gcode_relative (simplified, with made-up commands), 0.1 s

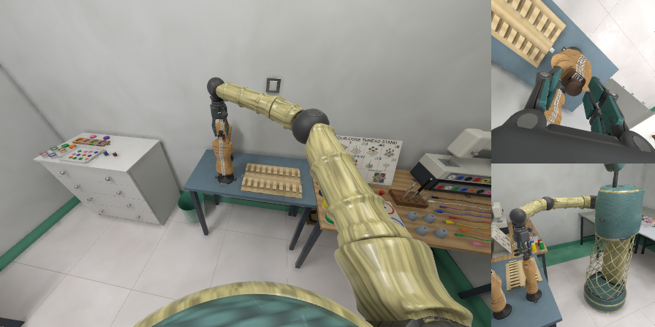R 967 -25 368, 0 0 -100, -7 100 0, 50. Base. Head -10 40. Camera 134 -16 821, 75 -14 -64, -18 -98 0

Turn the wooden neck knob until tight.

G91 G1 X-0.3 Y0.4 Z2.3
